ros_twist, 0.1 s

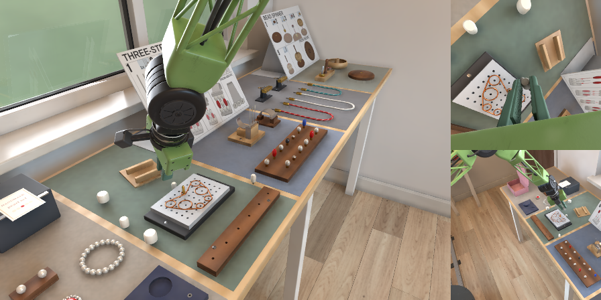R 1091 -30 67, 41 -19 -89, 79 -41 45, 16. Camera 673 360 446, 48 -72 -50, -84 -54 -2

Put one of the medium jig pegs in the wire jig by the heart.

twist: {linear: {x: -0.032, y: -0.048, z: 0.012}, angular: {x: 0.66, y: -0.39, z: -0.11}}
gripper: {position: 0.011}
